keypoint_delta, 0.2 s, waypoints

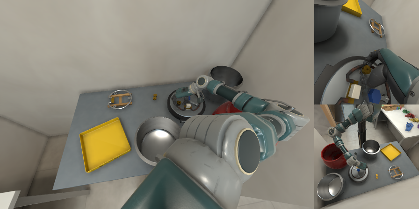R 147 637 439, 1 100 0, -98 1 19, 34, tips 15 23 124, 24 72 125, 6 72 125, -10 40 65, -22 39 59. Base. Head -48 56. Camera 733, 0 83 56, 100 0 0

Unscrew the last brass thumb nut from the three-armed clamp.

R500501497493500477505499527t502500500i500500500m500500500r500500501l500500500 E500500
